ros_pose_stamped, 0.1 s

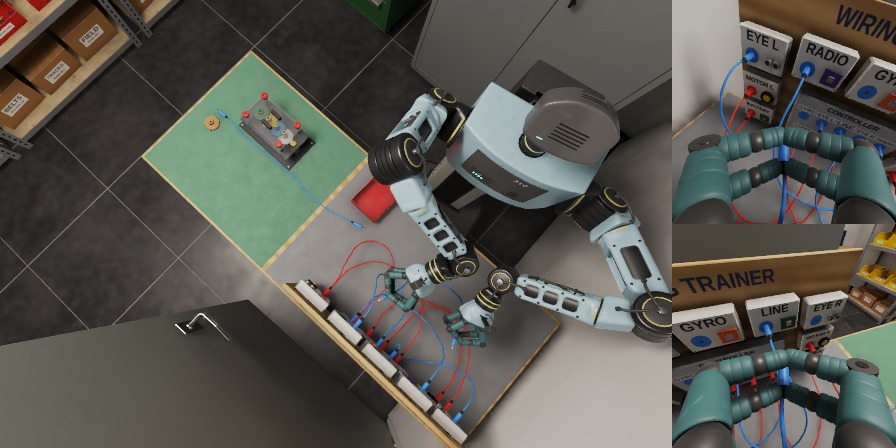R 534 -84 1158, 77 -43 -47, -48 -88 1, 0, tips 19 -3 108, 19 6 110, -19 8 109, -19 -10 109. L 534 147 1100, 88 5 -48, 17 -96 21, 0, tips 19 4 106, 19 -5 107, -19 -9 109, -19 9 109. Base. Camera 576 -213 2213, -12 -8 -99, -54 84 0
right_pose: {position: {x: 0.5342, y: -0.0842, z: 1.1581}, orientation: {x: 0.830, y: -0.211, z: 0.499, w: 0.131}}
right_gripper: {position: 0.0000}
right_thumb: {thumb_x: 0.0186, thumb_y: -0.0026, thumb_z: 0.1081}
right_index: {index_x: 0.0186, index_y: 0.0057, index_z: 0.1101}
right_middle: {middle_x: -0.0186, middle_y: 0.0084, middle_z: 0.1087}
right_ring: {ring_x: -0.0186, ring_y: -0.0095, ring_z: 0.1087}
left_pose: {position: {x: 0.5340, y: 0.1468, z: 1.1003}, orientation: {x: 0.851, y: 0.126, z: 0.508, w: 0.048}}
left_gripper: {position: 0.0000}
left_thumb: {thumb_x: 0.0186, thumb_y: 0.0042, thumb_z: 0.1059}
left_index: {index_x: 0.0186, index_y: -0.0045, index_z: 0.1067}
left_middle: {middle_x: -0.0186, middle_y: -0.0093, middle_z: 0.1090}
left_ring: {ring_x: -0.0186, ring_y: 0.0086, ring_z: 0.1091}
base: {forward: 0.0000, left: 0.0000, turn_left: 0.000}

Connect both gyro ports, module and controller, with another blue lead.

right_pose: {position: {x: 0.5523, y: -0.0379, z: 1.1605}, orientation: {x: 0.842, y: -0.157, z: 0.507, w: 0.094}}
right_thumb: {thumb_x: 0.0186, thumb_y: 0.0144, thumb_z: 0.0900}
right_index: {index_x: 0.0186, index_y: -0.0195, index_z: 0.0762}
right_middle: {middle_x: -0.0186, middle_y: -0.0157, middle_z: 0.0793}
right_ring: {ring_x: -0.0186, ring_y: 0.0151, ring_z: 0.0793}
left_pose: {position: {x: 0.5533, y: 0.1205, z: 1.0848}, orientation: {x: 0.852, y: 0.051, z: 0.508, w: 0.116}}
left_thumb: {thumb_x: 0.0186, thumb_y: -0.0098, thumb_z: 0.0911}
left_index: {index_x: 0.0186, index_y: 0.0165, index_z: 0.0817}
left_middle: {middle_x: -0.0186, middle_y: 0.0156, middle_z: 0.0788}
left_ring: {ring_x: -0.0186, ring_y: -0.0163, ring_z: 0.0788}
